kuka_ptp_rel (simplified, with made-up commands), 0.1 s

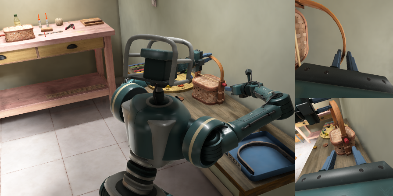R joints 106 22 -117 76 5 19 -81, 616 60 151, 35 87 -34, 93 -37 0, 50. L joints 65 50 -50 101 -163 41 -36, 669 255 262, 99 -14 1, 0 0 100, 18. Torso joints 247. Base. Camera -693 -760 876, 58 67 -46, 74 -67 -4

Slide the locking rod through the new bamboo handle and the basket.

L: PTP_REL {A1 -0.53, A2 0.79, A3 0.37, A4 1.29, A5 -0.14, A6 0.41, A7 0.45}
L: GRIP(49.7)
